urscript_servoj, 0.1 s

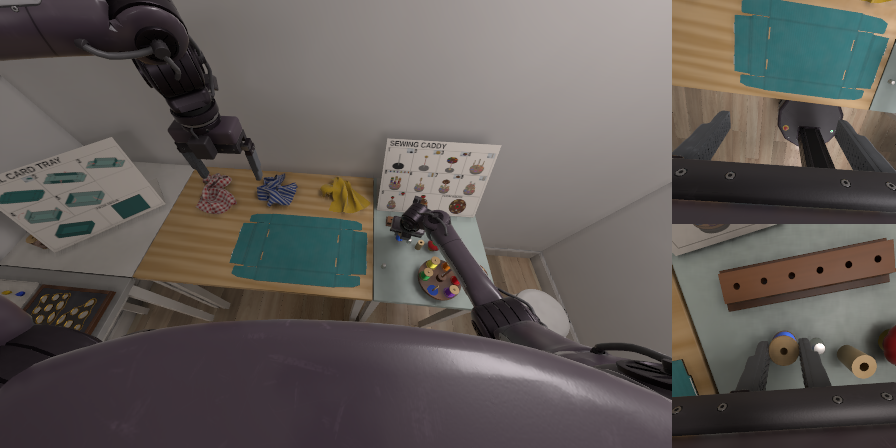R joints 21 18 -23 62 -31 -58 61, 566 -236 44, 25 -6 -97, -23 -97 0, 30. L joints 139 45 -131 109 -77 30 145, 462 249 463, 0 0 -100, 0 -100 0, 110. Torso joints 875. Base. Camera 125 4 821, 52 3 -85, 5 -100 0
servoj([0.3606, 0.3138, -0.3979, 1.0770, -0.5355, -1.0121, 1.0639]) # right
rq_move(186) # right
servoj([2.4248, 0.7843, -2.2874, 1.8952, -1.3386, 0.5185, 2.5302]) # left
rq_move(0) # left
set_torso([0.875])
set_base([0.000, 0.000, 0.0000])

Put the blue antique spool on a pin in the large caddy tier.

servoj([0.3552, 0.3148, -0.3863, 1.0969, -0.5483, -1.0274, 1.0694]) # right
rq_move(254) # right
set_base([0.000, 0.000, 0.0003])
